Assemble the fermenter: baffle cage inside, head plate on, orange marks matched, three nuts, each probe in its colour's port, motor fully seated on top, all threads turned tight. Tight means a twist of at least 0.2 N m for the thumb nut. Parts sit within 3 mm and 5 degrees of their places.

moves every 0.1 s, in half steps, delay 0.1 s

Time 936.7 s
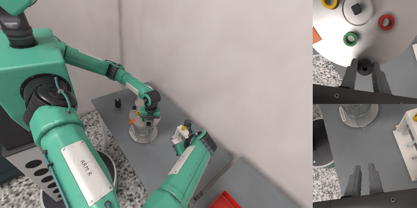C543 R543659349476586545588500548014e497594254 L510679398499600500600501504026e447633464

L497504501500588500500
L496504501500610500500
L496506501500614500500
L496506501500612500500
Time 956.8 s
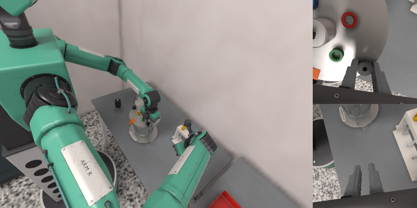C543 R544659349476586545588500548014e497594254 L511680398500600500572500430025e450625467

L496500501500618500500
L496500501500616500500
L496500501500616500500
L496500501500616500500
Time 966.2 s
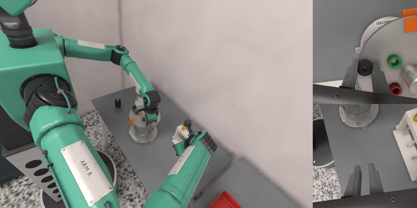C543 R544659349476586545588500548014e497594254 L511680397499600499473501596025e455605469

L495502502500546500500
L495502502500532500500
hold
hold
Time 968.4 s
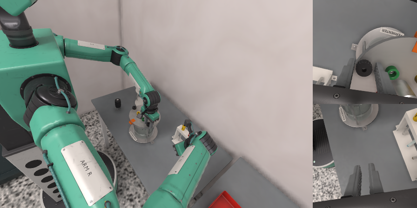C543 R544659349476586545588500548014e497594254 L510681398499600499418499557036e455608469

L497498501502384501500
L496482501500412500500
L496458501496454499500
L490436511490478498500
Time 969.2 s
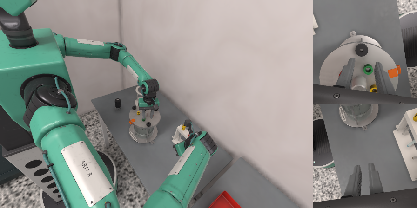C543 R544659349476586545588500548014e497594254 L507666403501599488403499477036e449605482

R497498501500500500527 L440478589483480494500
R501498503500504500500 L441486587485482495500
R508500507502514501500 L442494590485482495500
R528502523504524501500 L441496592485482495500
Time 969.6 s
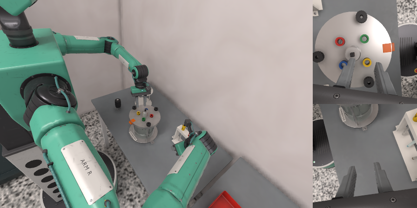C543 R544659349476586545588500547041e497594254 L495661421509597477407500462036e431607504

R553506542504530501500 L441498593485482495500
R574508559504530501500 L441496593486480493500
R585510565504528501500 L443498592486480493500
R589512566504526499500 L441496592486482491500
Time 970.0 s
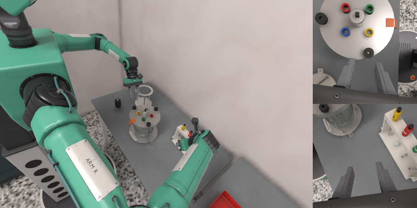C543 R556660359485584552596501527041e505601262 L482660442519593468415500448036e400610524

R589512566504524499500 L441496592490486492500
R588514564504528499500 L439496593491488495500
R586516563505532498500e541528570 L441496593489486494500
R573520552505534498500 L445496588488484491500
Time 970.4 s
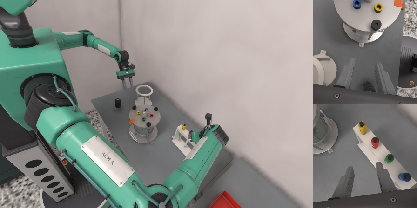C543 R573663370493583556599501512041e512607272 L472659459527589464420500441036e380609530

R550518537505534498500 L452496580489482490500
R527520518505526498500 L465496555489482490500
R511520506503516499500 L481496529493486491500
R503516499 L495498509496492494500
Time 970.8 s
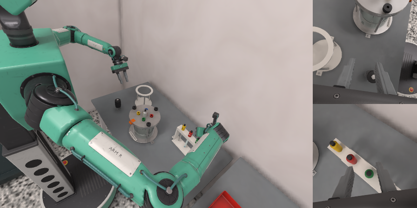C543 R584668379506580559599500489041e515611280 L461659476539583461429500430036e354606531

R501508498
hold
hold
L496498501
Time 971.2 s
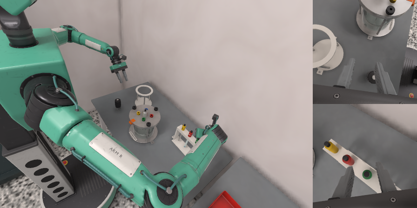C543 R585670379507580559599501487041e515612280 L462659477541582461430501428036e353606531

hold
hold
hold
hold
R497518497501502498500
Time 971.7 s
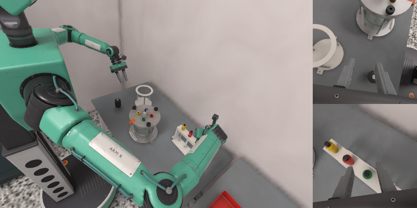C543 R585670379508580559599500487041e515612280 L461659477541582461430501428036e353606531

R497538497
R499552497
R500550500
R497542501
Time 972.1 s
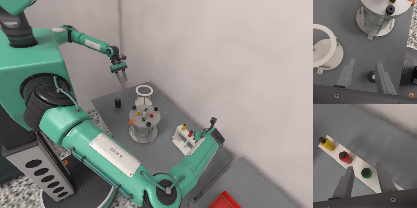C543 R585676378509580559599500486041e515614281 L461659477541582461430501428036e353606531

R497528501
R498514499
hold
hold
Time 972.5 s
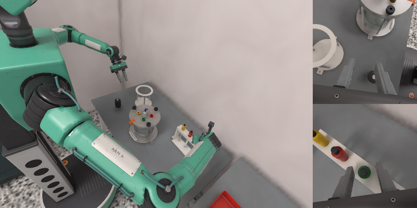C543 R585684379509580559599500486041e515617282 L461659477541582461430501428036e353606531

R498498499500500500472
hold
hold
hold
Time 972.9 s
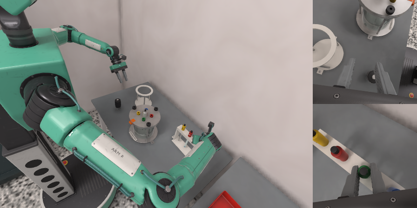C543 R585684379508580559599500486020e515617282 L461659477541582461430501428036e353606531

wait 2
R498472499500500500490
R498442499
R498412499
R496396499
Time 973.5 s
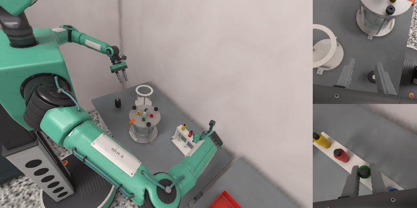C543 R585676379508580559599500486020e515613280 L461659477541582461430501428036e353606531

R496390501
R496388501
R480400508
R461412514e500466487
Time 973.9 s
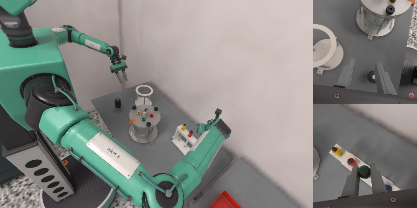C543 R585655379509580559599500486020e515606277 L461659477541582461430501428036e353606531

R429436525
R408458531
R397474537
R397476537 L498498499
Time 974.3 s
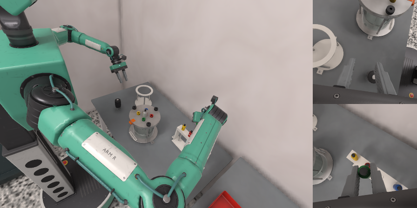C543 R572644383509580559599500486020e514602274 L461659477541582461430501428036e353606531

R397478539
R397480537
R397480537
R395480537
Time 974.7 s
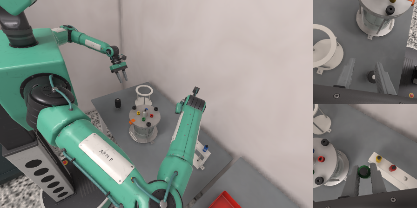C543 R551640391509580559599500486020e512601271 L461659477541582461430501428036e353606531

R398480535
R398482535
R397482537e518504526
R397484537e522506538
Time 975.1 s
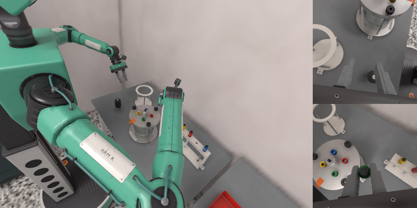C543 R528636399509580559599500486020e514601275 L461659477541582461430501428036e353606531

R397486537e526508546
R400490536e528514553
R418500528e523516549
R438512520e516518538
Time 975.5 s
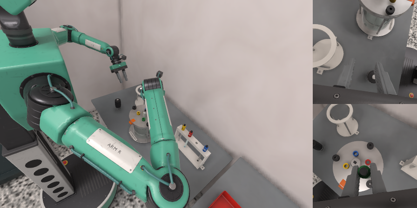C543 R509633406509580559599500486020e518603282 L461659477541582461430501428036e353606531

R464522511
R487526502
R497518497
R501504498
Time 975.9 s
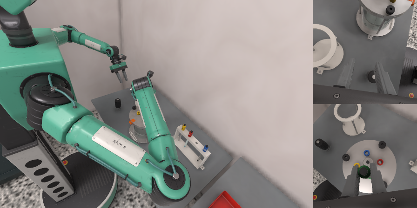C543 R501638409508580559599500486020e520606287 L461659477541582461430501428036e353606531

hold
hold
hold
hold
hold
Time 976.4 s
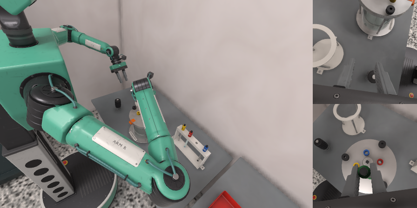C543 R501638409508580559599500486020e520606287 L461659477541582461430501428036e353606531

R499500497
hold
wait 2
R498506499
R498516499
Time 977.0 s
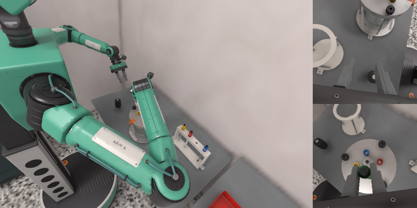C543 R501639409508580559599500486020e520607287 L461659477541582461430501428036e353606531

R499526497
R499534497503500499500
R499548497
R498568499
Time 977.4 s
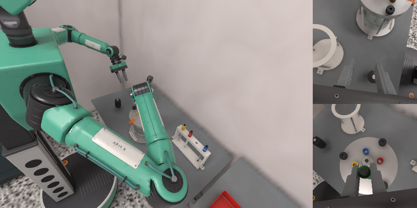C543 R501644408509580560599500486020e519609286 L461659477541582461430501428036e353606531

R500580500
R500582500e491528501
R500582500e491528501
R500578500
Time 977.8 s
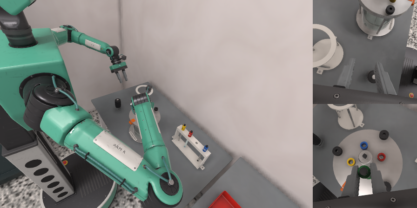C543 R501659409508579560599500486020e517614285 L461659477541582461430501428036e353606531

R498566499
R498554499
R498542499
R498532499
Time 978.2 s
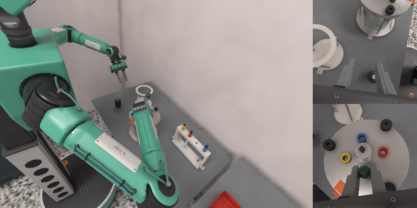C543 R501671409509579560599500486020e515620284 L461659477541582461430501428036e353606531

R498520499
R498512499
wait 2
R498506499
R498502499497500501510
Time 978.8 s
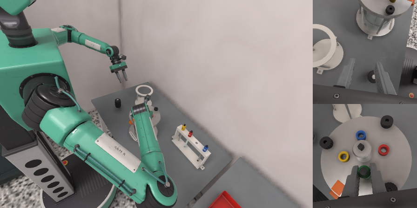C543 R501673409509579560599500486020e514621284 L461659477541582461430501428036e353606531

R498502499497500501508
hold
hold
R499492497
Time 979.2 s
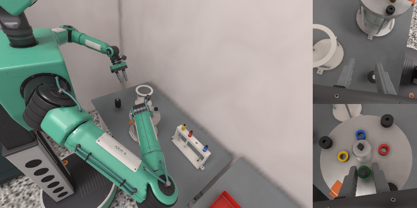C543 R501673409508580559599500486028e514621285 L461659477541582461430501428036e353606531

R499470497
R503446497500502500512
R526436488500506500500
R551440476500508500500
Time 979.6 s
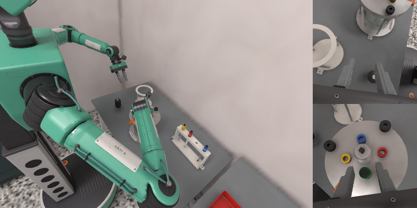C543 R502666409509580559599500485040e515619284 L461659477541582461430501428036e353606531

R577464462500510500500e492452457
R594486453502510501500e485454454
R605500451501510498500
R603504450501510498500
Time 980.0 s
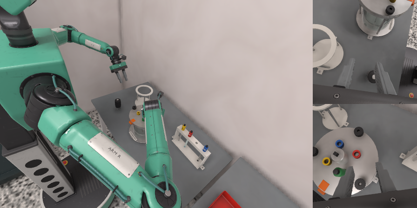C543 R519660401513580559598501478040e514610276 L461659477541582461430501428036e353606531

R602506452500510500500
R602506452500510500500
R603504450500510500500
R604504448500512500500
